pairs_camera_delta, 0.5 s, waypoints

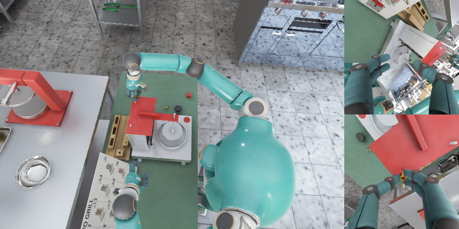R -181 -96 970, -8 51 85, -55 69 -47, 4, tips 0 -11 144, 12 10 146, -12 11 146. L -137 239 818, 4 -19 98, -38 -91 -16, 51, tips 0 34 146, 12 -33 147, -12 -33 147. Base. Camera 1174, 5 -48 -88

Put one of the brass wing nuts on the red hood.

R: position x=-21 y=+108 z=-55 rotation rx=+1.5 ry=-16.3 rz=-29.6 grip=-4 thumb thumb_x=+0 thumb_y=+21 thumb_z=-11 index index_x=+0 index_y=-16 index_z=-7 middle middle_x=+0 middle_y=-16 middle_z=-8 | L: position x=+0 y=+0 z=+0 grip=-1 thumb thumb_x=+0 thumb_y=+0 thumb_z=+0 index index_x=+0 index_y=-1 index_z=+0 middle middle_x=+0 middle_y=+0 middle_z=+0
